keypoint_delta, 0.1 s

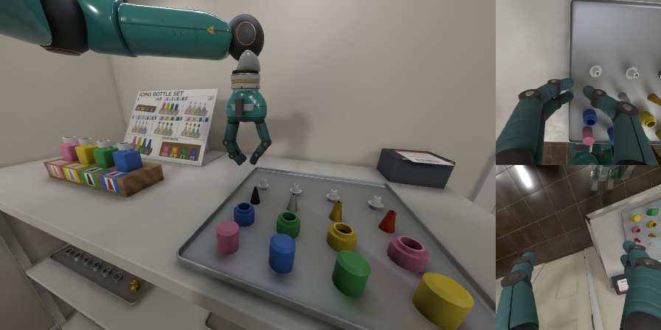R 429 -161 -66, 1 100 0, -78 0 63, 126, tips 0 -75 146, 12 74 147, -12 74 147. L -2 119 378, 2 100 3, 93 -1 -36, 13, tips 0 16 145, 12 -15 146, -12 -15 146. Base. Head 39 20. Camera 207, 0 34 94, 100 0 0

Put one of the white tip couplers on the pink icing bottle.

R500500500500500500500500500i500500500m500500500 L532513500502500492494500495t500502501i500498500m500499500 B500500500
